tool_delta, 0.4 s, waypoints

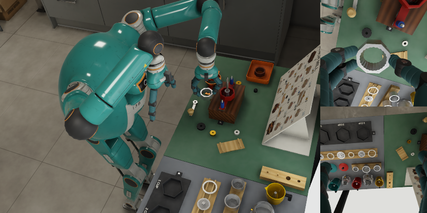R -105 881 795, 1 100 0, 40 -1 92, 126, tips 0 -75 146, 12 74 147, -12 74 147. L 52 1122 1037, -2 100 -1, 100 2 -9, 44, tips 0 30 145, 12 -31 146, -12 -31 146. Base. Camera 1352, -9 75 65, 99 12 0

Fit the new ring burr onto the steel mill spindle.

R500500500 L584564455500500494485t500483495i500514497m500514497 B500500500
